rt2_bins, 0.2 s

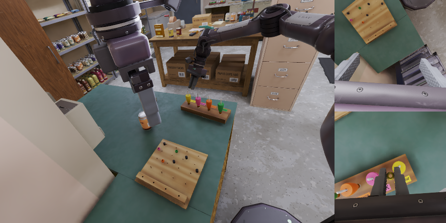R 583 -478 178, 26 42 -87, 84 -54 0, 13. L 505 86 513, 0 0 -100, -71 71 0, 110. Base. Camera 348 277 677, 38 -66 -64, -91 -37 -17

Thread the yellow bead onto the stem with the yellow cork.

0 135 119 129 128 128 128 254 128 128 128 128 128 128 0 128 128 128
